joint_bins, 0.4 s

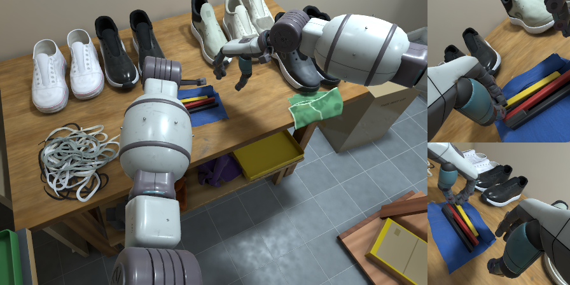R joints 74 31 -65 68 65 -42 7, 894 -127 848, 1 16 -99, 90 42 8, 50, tips 22 23 153, 30 93 154, 6 94 154. L joints 62 9 -35 59 16 -57 16, 933 78 806, 6 6 -100, -98 17 -4, 6, tips 21 -43 153, 30 -70 155, 6 -70 154. Torso joints 521. Base. Camera 310 221 1495, 50 -25 -83, -43 -90 1

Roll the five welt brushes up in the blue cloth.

128 128 128 128 128 128 128 109 128 128 128 128 128 128 128 128 128 128 128 128 128 128 128 128 40 127 140 130 128 117 129 128 121 129 128 128 128 128
